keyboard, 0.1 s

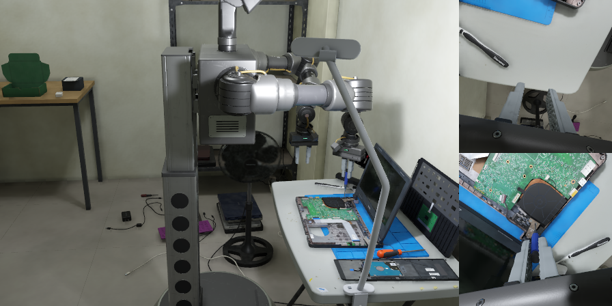R 452 676 1533, 1 100 1, -78 1 63, 11. L 308 688 1701, 0 100 0, -100 0 -8, 33. Base. Camera 803, 0 36 93, 100 -1 0

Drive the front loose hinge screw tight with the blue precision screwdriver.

R> a2 e12 l1 x11
